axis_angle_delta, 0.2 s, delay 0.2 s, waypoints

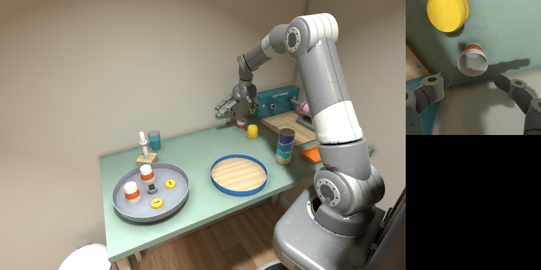R 628 -328 104, 19 -17 -97, 67 74 0, 63, tips 0 -44 176, 30 125 157, 0 42 178, -30 124 157. Base. Camera 3 535 614, 63 -58 -52, -70 -71 -5

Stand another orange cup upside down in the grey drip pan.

position: 0.0 0.0 -4.0; rotation: 0.67 0.70 -0.25 0.5; gripper: 6.3; thumb: 0.0 0.0 0.0; index: 0.0 0.0 0.0; middle: 0.0 0.0 0.0; ring: 0.0 0.0 0.0
base: 0.1 0.0 0.1
